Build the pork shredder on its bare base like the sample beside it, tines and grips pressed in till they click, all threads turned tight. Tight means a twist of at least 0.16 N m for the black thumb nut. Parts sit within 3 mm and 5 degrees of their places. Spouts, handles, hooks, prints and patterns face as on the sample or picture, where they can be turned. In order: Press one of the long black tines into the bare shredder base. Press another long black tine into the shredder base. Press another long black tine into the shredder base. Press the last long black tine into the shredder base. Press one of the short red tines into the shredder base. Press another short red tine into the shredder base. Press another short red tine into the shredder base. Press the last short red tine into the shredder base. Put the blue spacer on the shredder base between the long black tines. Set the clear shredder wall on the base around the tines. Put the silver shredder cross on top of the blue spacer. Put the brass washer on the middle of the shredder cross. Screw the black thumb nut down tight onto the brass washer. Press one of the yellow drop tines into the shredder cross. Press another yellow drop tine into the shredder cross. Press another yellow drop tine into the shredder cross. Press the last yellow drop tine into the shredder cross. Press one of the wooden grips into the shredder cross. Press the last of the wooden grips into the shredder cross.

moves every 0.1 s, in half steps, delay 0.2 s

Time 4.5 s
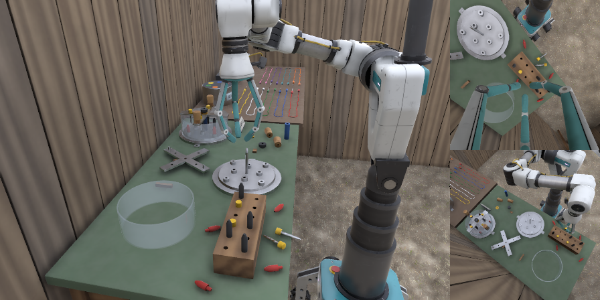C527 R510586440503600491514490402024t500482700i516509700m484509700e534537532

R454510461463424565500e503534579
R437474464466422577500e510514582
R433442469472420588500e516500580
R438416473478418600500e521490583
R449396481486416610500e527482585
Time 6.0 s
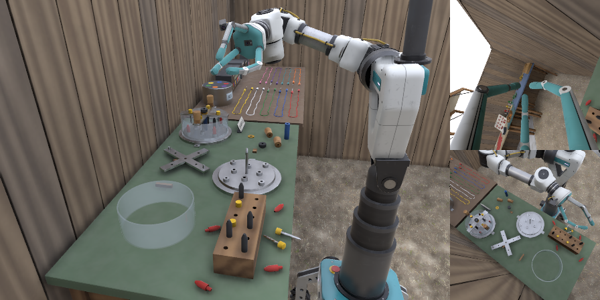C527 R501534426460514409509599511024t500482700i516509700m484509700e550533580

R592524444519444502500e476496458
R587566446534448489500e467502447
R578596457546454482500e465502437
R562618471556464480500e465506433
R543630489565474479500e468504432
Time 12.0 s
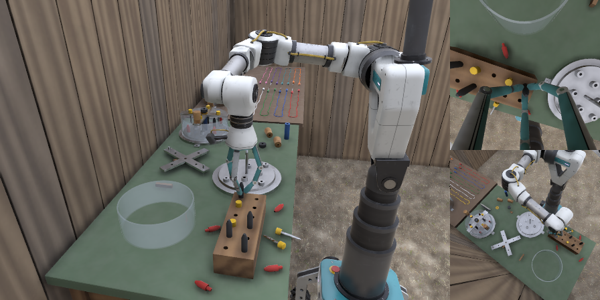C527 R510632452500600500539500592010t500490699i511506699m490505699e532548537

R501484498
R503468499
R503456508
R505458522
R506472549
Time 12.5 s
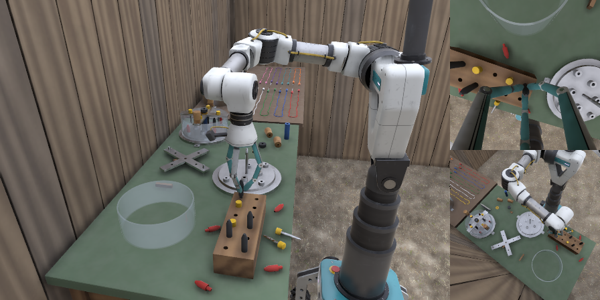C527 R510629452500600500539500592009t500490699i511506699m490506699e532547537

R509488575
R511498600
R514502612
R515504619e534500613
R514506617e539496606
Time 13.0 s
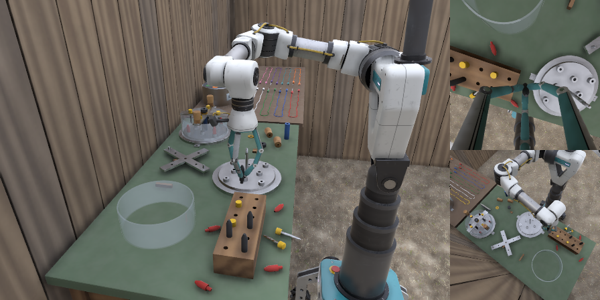C527 R512625467499600500539500592009t500490699i511506699m490506699e535544550

R512508603e538500593
R511510580
R509518551
R505524527
R503520508
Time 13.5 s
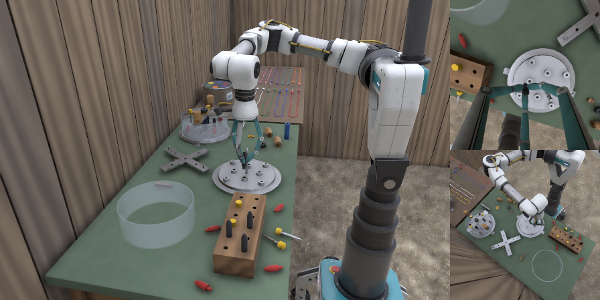C527 R515627491499600500539500592009t500490699i511506699m490506699e544544574

hold
hold
hold
R501508498
R501518498
R501526498
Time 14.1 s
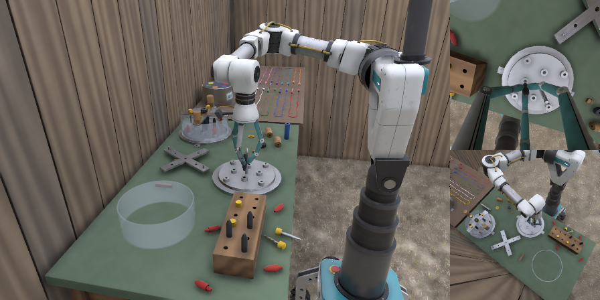C527 R515630492500600500539500592009t500490699i511506699m490506699e544545575

R501526498t500512496i482491492
R503522499
R503516499
R502512496
R502510496
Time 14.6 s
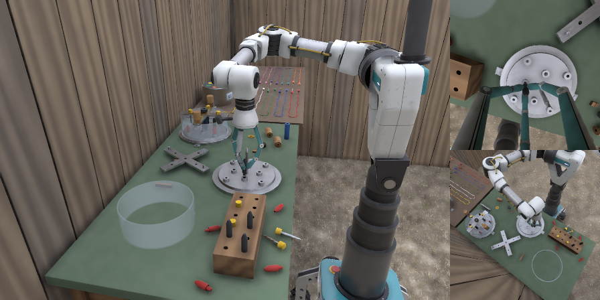C527 R515635492500600500539500592009t500490699i511506699m490506699e544548575

R502508496
R501508498
hold
hold
hold
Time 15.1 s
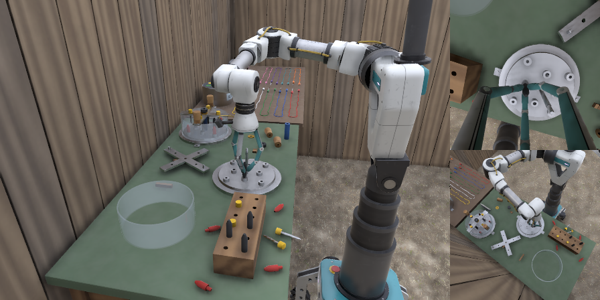C527 R515638492500600500539500592009t500490699i511506699m490506699e543550574

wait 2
R501502498t500518493i474487488m526486487
R504508497t500522492i469484485m531484484
R504512497t500522491i469484484m531483483
R502512496i469483484
R501512498
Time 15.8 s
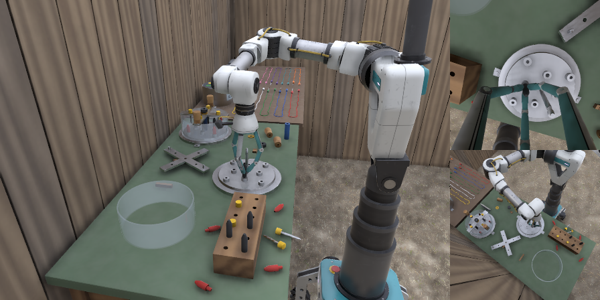C527 R515639492500600500539500592009t500491699i510506699m491505699e543550574

R501516498
R502520501
R502522501
R502522501t500522490i470483485m530483485
hold
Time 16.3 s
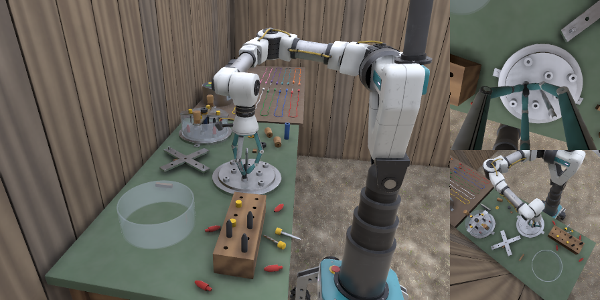C527 R515640492499600500539500592008t500491698i511506698m491506698e543551574

hold
hold
R503508499
R501500498t500517494i477487490m523487490
R502498496t500506498i492496497m508495497
Rt500499500i500501500m499500500
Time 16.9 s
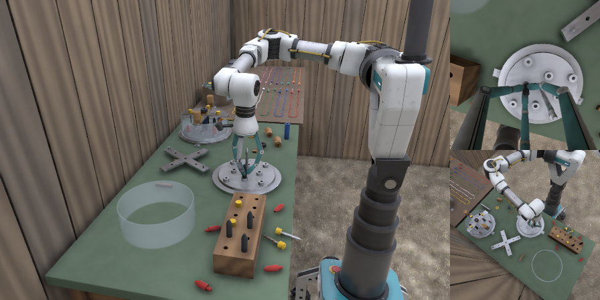C527 R515640492499600500539500592008t500491697i511506698m491505698e543551574

Ri501500500m499500500
Rt500499500i501500500m499501500
Rt500498500i501500500m499501500
Rt500497500i501501500m498501500
Ri501501500
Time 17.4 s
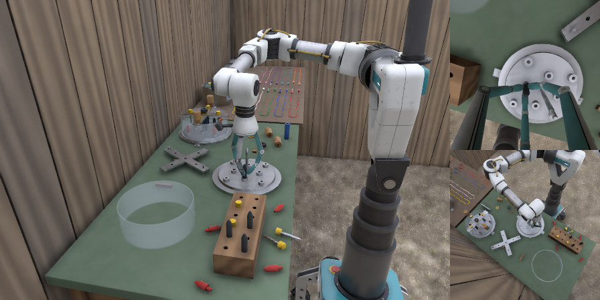C527 R515640492500600500539500592014t500489698i513507699m488507699e543551574

Rm499500500
Rt500499500m499501500
Rt500497501i501501500m498501500
Rt500497501
Rt500497501
Ri501500501
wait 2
R501482498m499500501
R501462498
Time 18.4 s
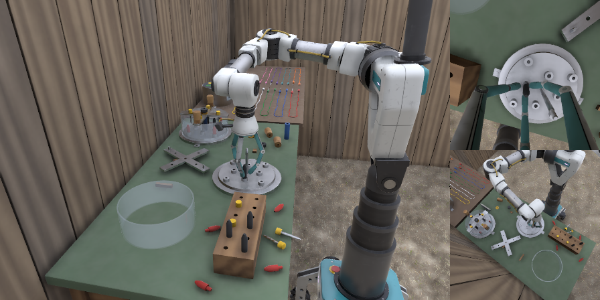C527 R515640492500600500539500592023t500482699i516509700m485509699e543551574

R502434496
R502418490
R502424468
R501440441e483468452
R503464409e470474422
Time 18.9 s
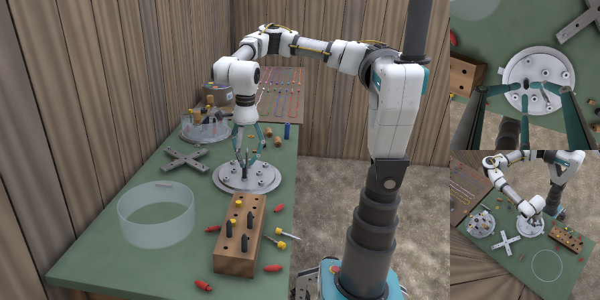C527 R515629491499600500539500592023t500482699i516509700m484509700e544547574

R500474385
R503482371
R502484367
R502486367
R502486368
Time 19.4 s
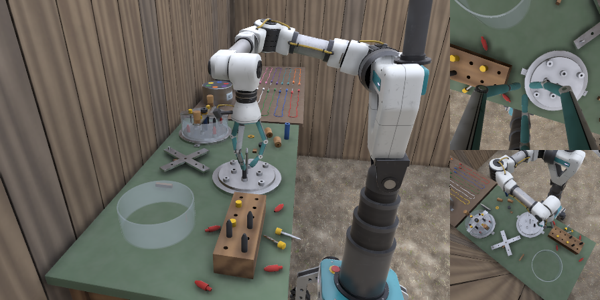C527 R515622469500600501539499592023t500482699i516509700m484509700e537541557

R502484368
R502484368
R502484367
R503486371
R503490384
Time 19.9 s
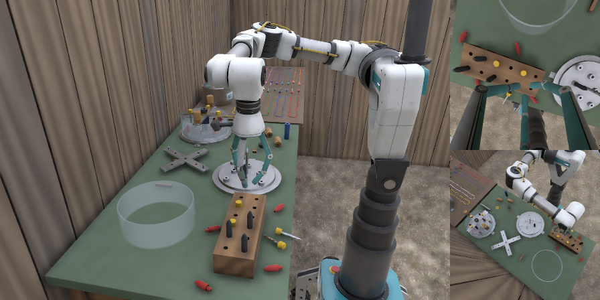C527 R514619438500600501539499592023t500482699i516509700m484509700e533541524

R502496406
R501508436
R501518465
R501518487
hold
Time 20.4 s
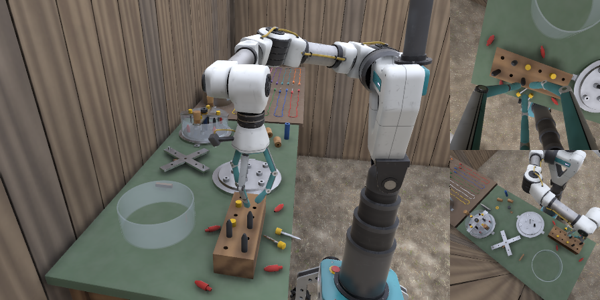C527 R514618419500600501539499592023t500482699i516509700m484509700e535542506

hold
hold
hold
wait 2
R503498504
hold
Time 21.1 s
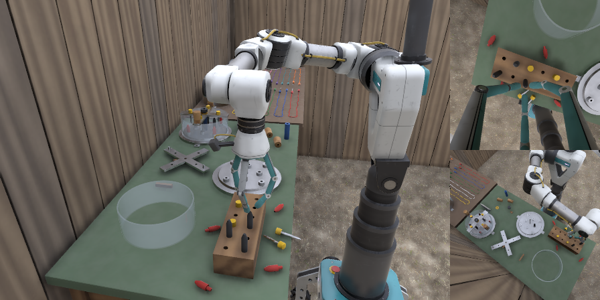C527 R514620419500600500539500592023t500482699i516509700m484509700e536543505

hold
hold
hold
R503516499
R503532499
R503546499
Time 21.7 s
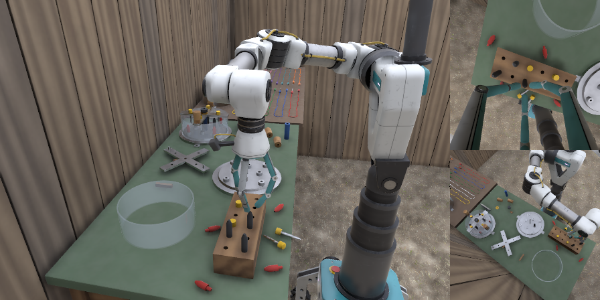C527 R514621419500600500539500592023t500482699i516509700m484509700e535543505

R503548499
R503540499
R502532501
R501518498
hold
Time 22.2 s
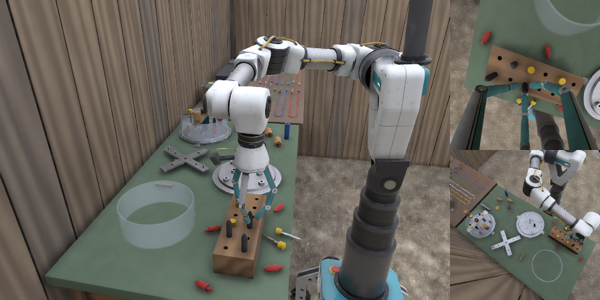C527 R514630419500600501539500592023t500482699i516509700m484509700e535548505

R503500499
Rt500502501i497499500m503499500
Rt500504501i495497500m505497500
Rt500505500i495497500m505497500
Rt500506500i495497500m505497500
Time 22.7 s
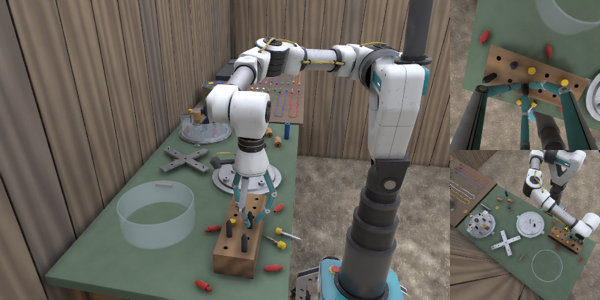C527 R514632419500600500539500592018t500484700i513508700m486508700e535549505

Rt500506500i495497500m506497500
Rt500502500i497499499m503499499
Rt500506497i490495496m510495496
Rt500511494i484491492m516491492
Rt500514494i481489491m519489491
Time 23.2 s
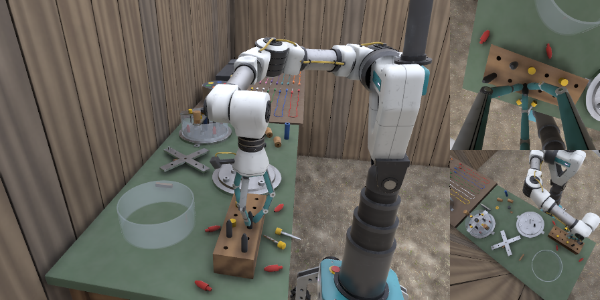C527 R514632419500600500539500592012t500488700i511506701m489506701e535549505

Rt500513495
Ri481490492
Rm518490492
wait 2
R502482501
R501468503
R504456511
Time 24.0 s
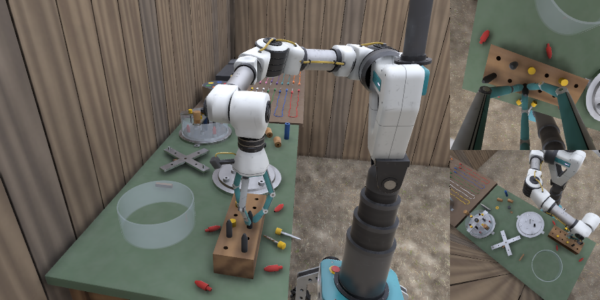C527 R514632419500600500539500592010t500490699i510505700m490505700e535549505

R506456525
R510468553
R513482581
R518492603
R521496616
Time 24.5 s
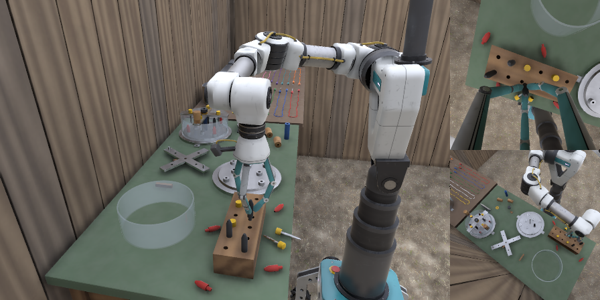C527 R515625423500600500539500592010t500490699i510505700m490505700e534545510

R523498621501500498500e499486621
R522498623
R522498623
R522498623
R523498621
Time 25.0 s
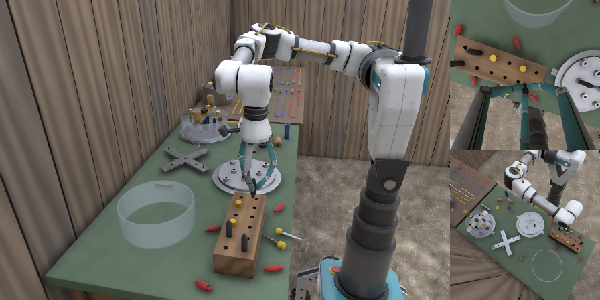C527 R519624447499600500539500592009t500490699i510505700m490505700e533541535

R523498621
R521498620
R521498620
R520498618
R520500613e557498606
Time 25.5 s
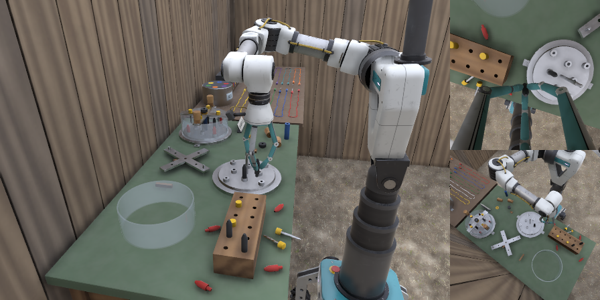C527 R524624475500600500539500592009t500490699i510505700m490505700e539541562

R518508594e550506587
R515518573t500512496i481491492m519491492e541510568
R509530542
R504532520
R503524504
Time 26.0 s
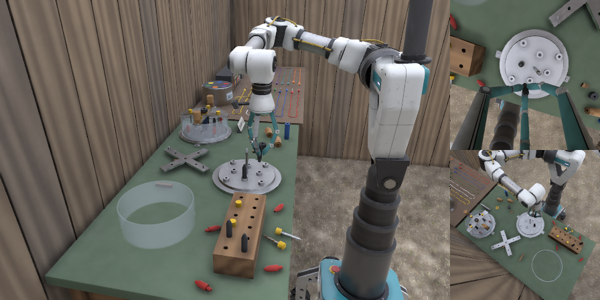C527 R528625498500600500539500592009t500490699i510505700m490505700e550542583

hold
hold
hold
hold
hold
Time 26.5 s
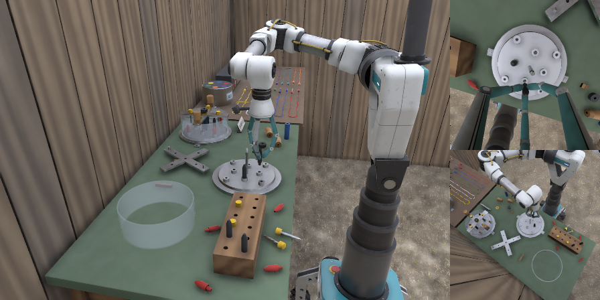C527 R528630501500600500539500592010t500490699i510506700m490506700e551544585

hold
R500498496
R501498494
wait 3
R501508498
R501518498
R503526499
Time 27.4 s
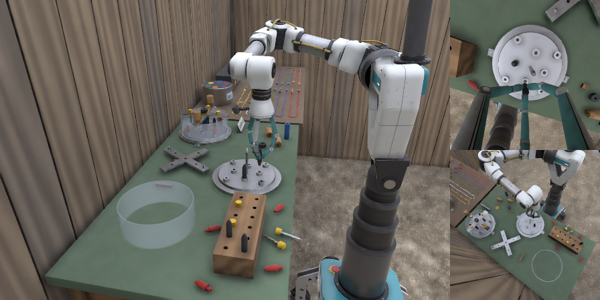C527 R528630500500600500539500592010t500490699i510506700m490506700e551544585

R503526499
R503522499
R501516498
R501512498t500511497i480491492
R502510496
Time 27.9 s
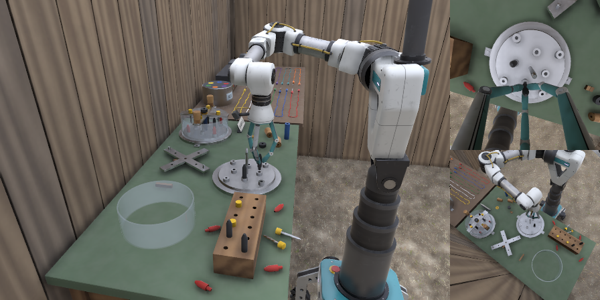C527 R528635501500600500539499592010t500490699i510506700m490506700e550547585

R502510496
R502508496
R501504498
hold
hold
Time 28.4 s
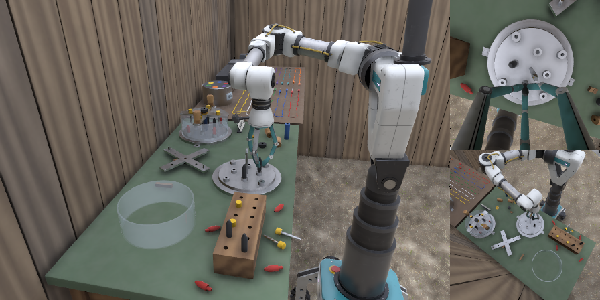C527 R528638500500600500539500592010t500490699i510506700m490506700e550549584

R501504498t500514495i477488490m523489490
R501508498t500521491i469483484m531484484
R501512498t500522491i468483483m532483483
R504512497
R504512497i467483483
R503516499
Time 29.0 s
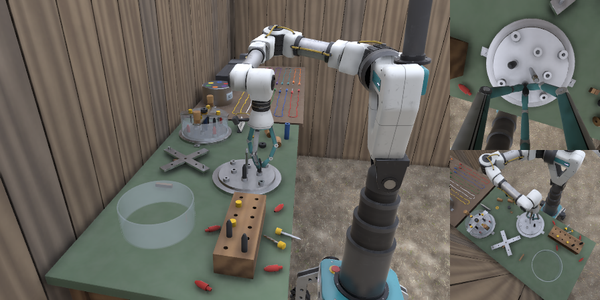C527 R528639501500600500539500592009t500490698i510506699m490506699e550549584

R501520498
R503522499
R503522499t500522490i470482484m530482484
hold
hold
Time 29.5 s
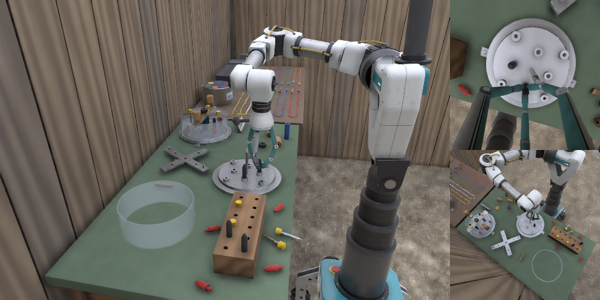C527 R528640500500600500539500592008t500491698i509506699m491506699e549550584

hold
R501508498
R501500498t500517494i476487490m523487490
R501498498t500506498i492495497m508495497
Rt500499500i501500500m500500501
Rt500499500i501500500m499500500
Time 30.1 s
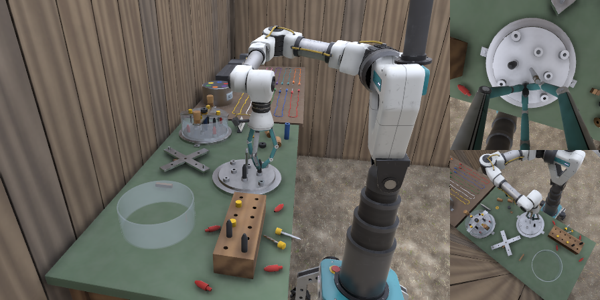C527 R528640500500600500539500592009t500491698i510505698m490506699e549550584

Rt500499500i501501500m499501500
Rt500498500i502501500m499501499
Rm499501499
hold
hold
Rt500498500i501501500m498501500
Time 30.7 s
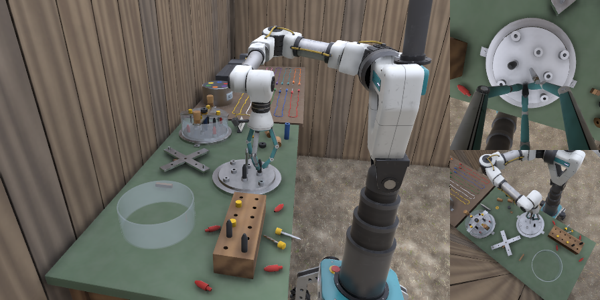C527 R528640500500600500539500592016t500487698i513507699m487508698e549550584

Rt500497501i502501500m498501501
Rt500496501
Rt500497501i501501501
hold
R502496496
R502484496
R502466496
R501440498
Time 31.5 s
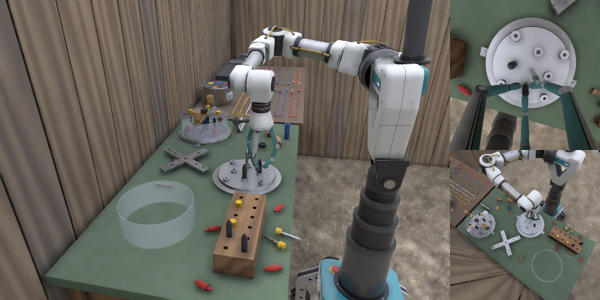C527 R528640500500600500539500592023t500482699i516509700m485509699e549550584

R501416498e515452507
R501402498
R502404496
R502422496
R501444498
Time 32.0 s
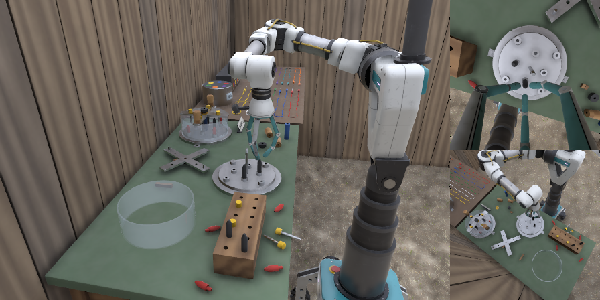C527 R528627500500600500539500592023t500482699i516509700m485509699e551542585

R501468498
hold
hold
hold
B500501501
